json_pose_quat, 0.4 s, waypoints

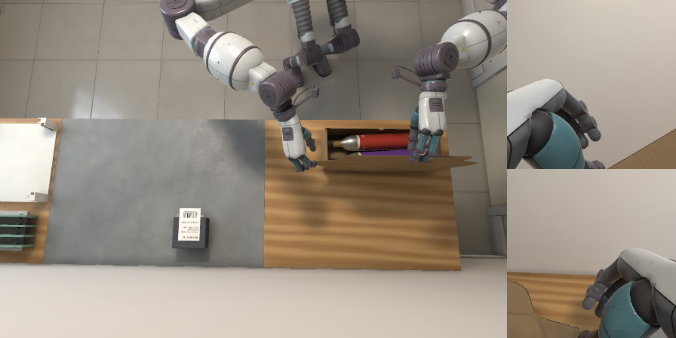R 734 -480 228, 34 43 -84, 83 -56 5, 29, tips 22 33 153, 34 83 155, 9 82 154. L 858 -220 320, 55 -25 -80, -72 33 -60, 28, tips 21 -34 153, 33 -82 155, 9 -82 155. Base. Camera 892 -723 1234, -18 5 -98, 39 92 -2
{"right": {"position": [0.734, -0.480, 0.228], "rotation": [0.111, -0.843, -0.455, -0.264], "gripper": 0.029, "thumb": [0.022, 0.033, 0.153], "index": [0.034, 0.083, 0.155], "middle": [0.009, 0.082, 0.154]}, "left": {"position": [0.858, -0.220, 0.320], "rotation": [0.173, -0.512, 0.797, -0.268], "gripper": 0.028, "thumb": [0.021, -0.034, 0.153], "index": [0.033, -0.082, 0.155], "middle": [0.009, -0.082, 0.155]}, "base": [0.000, 0.000, 0.000]}

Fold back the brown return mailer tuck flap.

{"right": {"position": [0.734, -0.479, 0.227], "thumb": [0.021, 0.033, 0.153]}, "left": {"position": [0.861, -0.221, 0.315], "gripper": 0.021, "thumb": [0.021, -0.038, 0.153], "index": [0.033, -0.077, 0.155], "middle": [0.009, -0.077, 0.155]}}
